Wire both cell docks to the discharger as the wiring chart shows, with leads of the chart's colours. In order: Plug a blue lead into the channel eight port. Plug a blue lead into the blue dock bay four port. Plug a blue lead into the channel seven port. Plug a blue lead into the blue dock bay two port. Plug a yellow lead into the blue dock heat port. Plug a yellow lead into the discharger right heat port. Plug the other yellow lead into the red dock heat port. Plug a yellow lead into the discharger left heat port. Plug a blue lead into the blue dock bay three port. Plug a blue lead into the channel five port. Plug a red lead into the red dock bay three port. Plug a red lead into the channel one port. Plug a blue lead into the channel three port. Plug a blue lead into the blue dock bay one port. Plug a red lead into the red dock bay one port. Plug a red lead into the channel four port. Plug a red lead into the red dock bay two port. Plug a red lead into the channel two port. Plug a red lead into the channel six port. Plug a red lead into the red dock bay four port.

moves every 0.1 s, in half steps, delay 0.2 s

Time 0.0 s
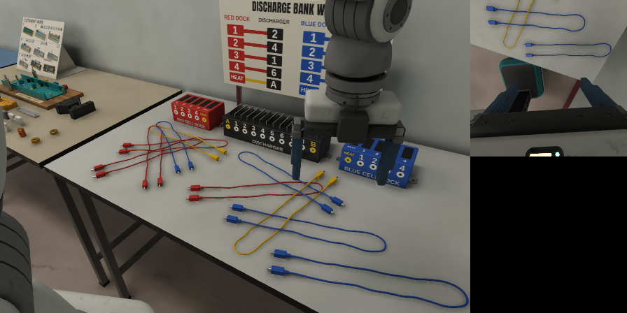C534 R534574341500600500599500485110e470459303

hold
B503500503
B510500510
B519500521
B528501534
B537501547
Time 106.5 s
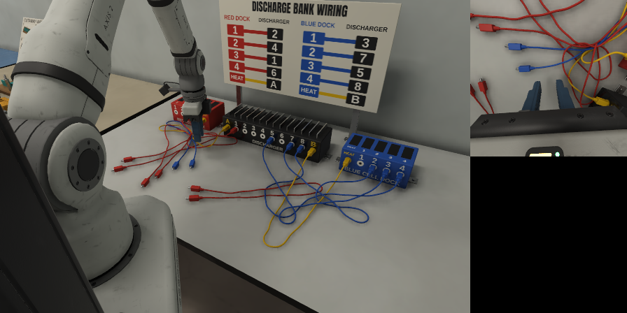C534 R464623457500600500491500600026e452487405

R460506469501386503500
R456506469502386501500
R455506466500392500500
R457506467500418500500
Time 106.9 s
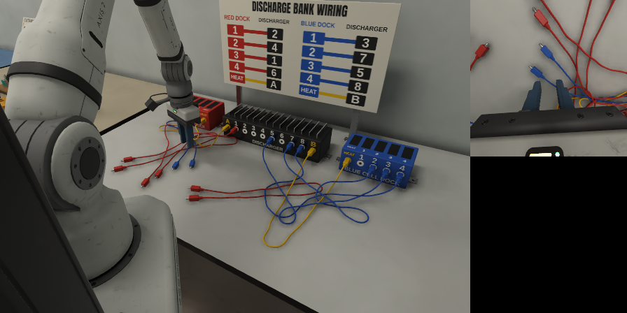C534 R455624450500600500423500564026e448485403

R462504470499450502500
R476502481499478502500
R490500494500492500500
hold
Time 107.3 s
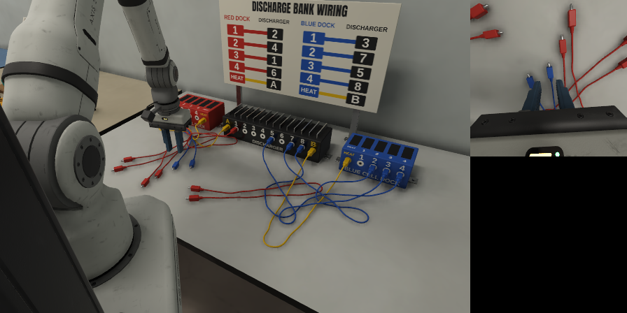C534 R448625444500600500404500527026e444483402

hold
hold
R500514500
R500532500
R500548500
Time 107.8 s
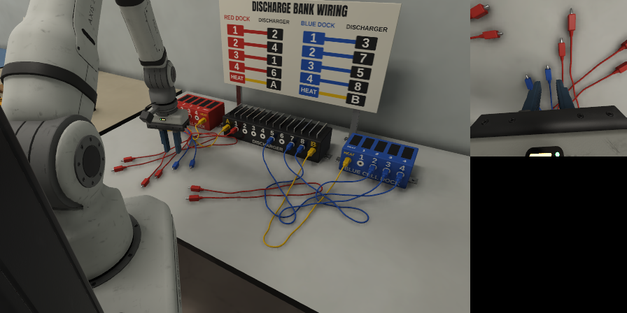C534 R447626445500600500403500526026e444484403

R502554501
R502548501
R500536500
R500518500
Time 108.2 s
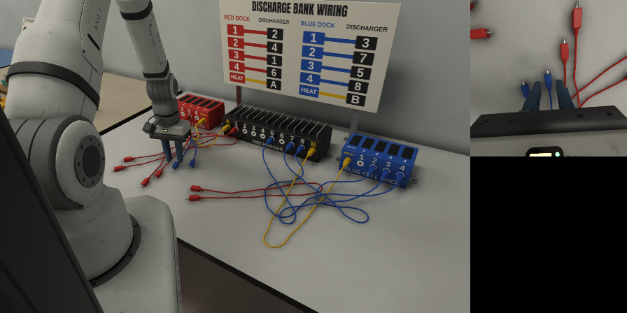C534 R448636445500600500404500526026e444491409

hold
hold
R500500500500500500474
hold
hold
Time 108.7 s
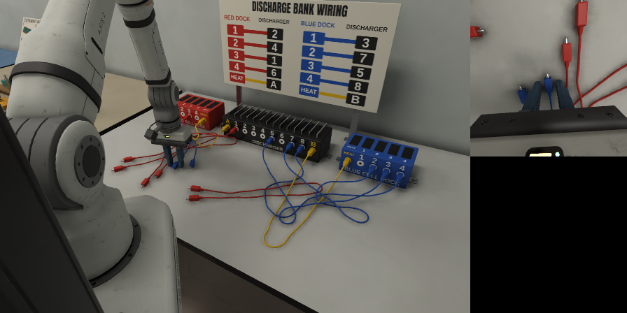C534 R448639445500600500404500526026e444493410

hold
hold
hold
hold
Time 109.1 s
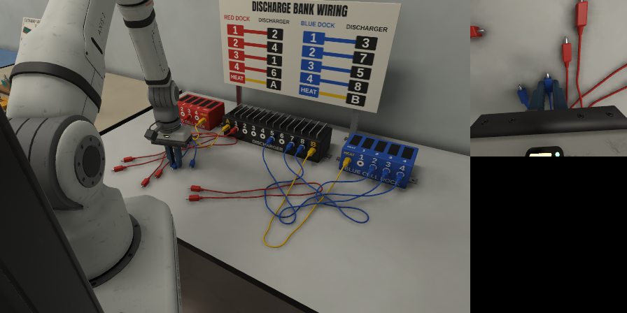C534 R447639445500600500404500526012e444493410

hold
hold
R504478500
R512456503500506500500
R524436507500532500500
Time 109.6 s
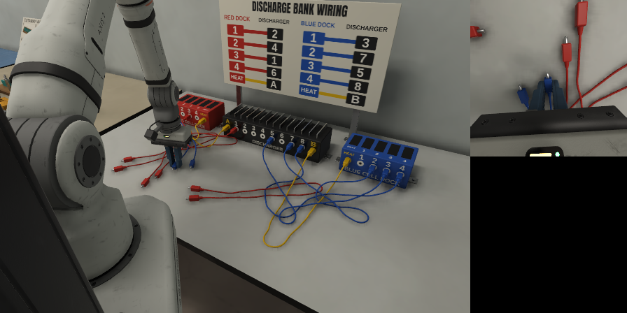C534 R448638445500600500404500526012e444492410

R532432510500562500500
R538442514500586500500
R543460514500600500500
R548476517498608499500
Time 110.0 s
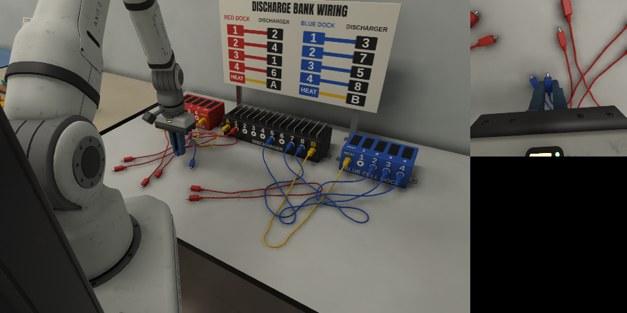C534 R454625447500600500420500560012e447484403

R551486519498610499500
R554494519498610499500
R555498517501610498500
R554500519501610498500
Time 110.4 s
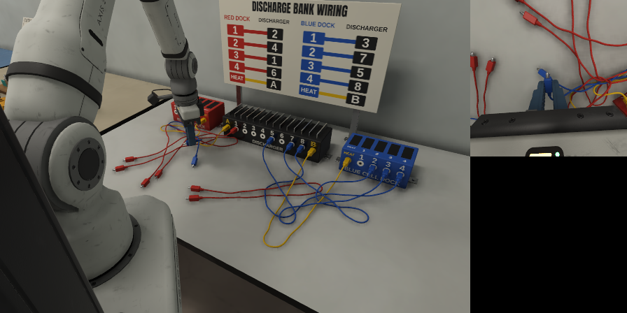C534 R464622451499600500483500599012e453484402

R552500518499610497500
R554502519498610499500
R554500519500608500500
R555500517500610500500
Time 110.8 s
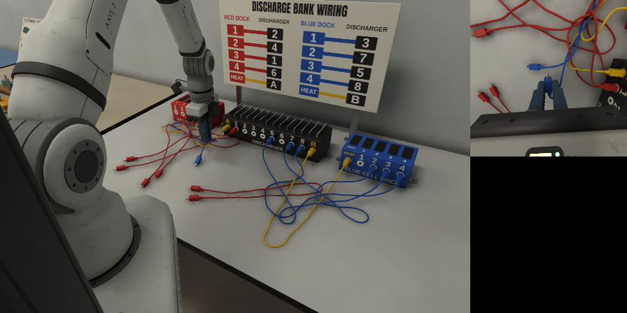C534 R476622455500600500564500576012e459487403

R555500517499610497500
R554500519499610497500
R554500519501608498500
R557500518500608500500
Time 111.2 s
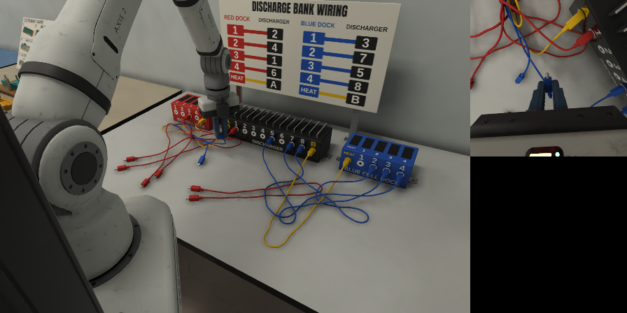C534 R486622458500600500598500520012e465490404

R562502521500604500500
R564514525500578500500
R563528527500546500500
R545536522500520500500
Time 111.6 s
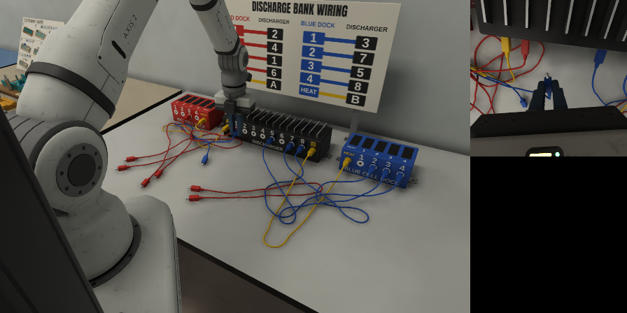C534 R498623463500600500588500453012e471495405

R523536516
R506522506
R501508503
hold
